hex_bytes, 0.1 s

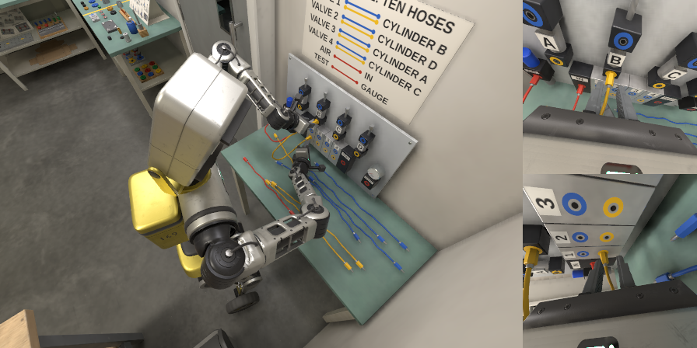R 167 890 707, 30 24 92, 19 93 -31, 25. L 158 748 714, 63 62 47, 60 0 -80, 25. Base. Camera 986, -4 84 53, 100 5 0

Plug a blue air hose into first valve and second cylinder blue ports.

81E89B716800800800C6E7A281673387C7EE790C6E800800800
